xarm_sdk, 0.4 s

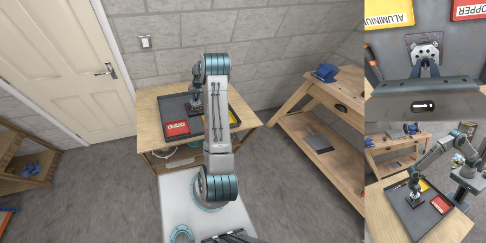R 655 -109 132, 0 0 -100, -3 100 0, 21. Base. Camera -3 134 755, 60 -13 -79, -21 -98 0
arm.set_servo_cartesian([655.0, -109.4, 132.1, -179.9, -0.1, -178.1])
arm.set_gripper_position(160)
base.move(0.0, 0.0, 0.0)

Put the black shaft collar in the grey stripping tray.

arm.set_servo_cartesian([655.0, -109.4, 140.0, -179.9, 0.0, -178.1])
arm.set_gripper_position(0)
